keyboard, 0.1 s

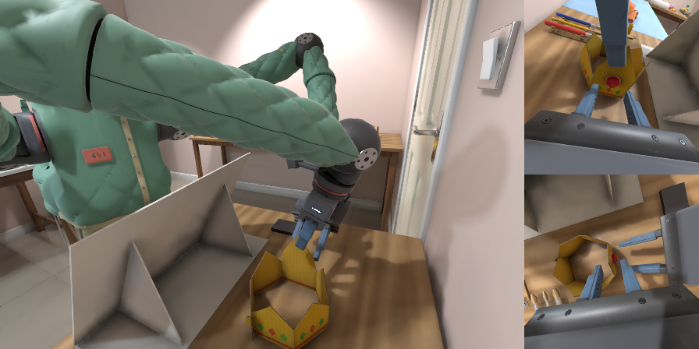R 72 291 406, -31 94 17, 49 0 87, 32. L 78 355 444, -45 50 -74, -87 -7 49, 46. Base. Camera 423, -2 35 94, 100 6 0

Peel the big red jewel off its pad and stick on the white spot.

R> d6 r18 s3 L> d7 r9 w13
